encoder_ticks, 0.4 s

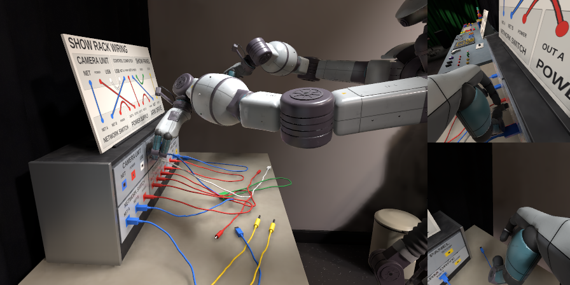R joints 121 61 -81 115 50 -97 126, 778 -349 1133, 45 17 -88, 35 -94 0, 21, tips 24 29 134, 25 87 135, 9 54 93. L joints 109 13 -77 63 39 -111 137, 950 94 983, 32 -1 -95, 3 -100 2, 2, tips 21 -40 135, 28 -69 137, 9 -56 78. Torso joints 421. Base. Camera 698 960 1275, 8 -96 -26, -100 -8 -1
3424,2747,1128,3355,2612,940,3482,21,24,29,134,25,87,135,9,54,93,3291,2196,1176,2765,2494,783,3608,2,21,-40,135,28,-69,137,9,-56,78,421,0,0,2048

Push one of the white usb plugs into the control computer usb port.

3424,2747,1128,3355,2612,940,3482,22,24,29,134,25,88,135,9,54,93,3291,2196,1176,2765,2494,783,3608,0,27,-56,128,30,-56,130,9,-56,79,421,0,0,2048
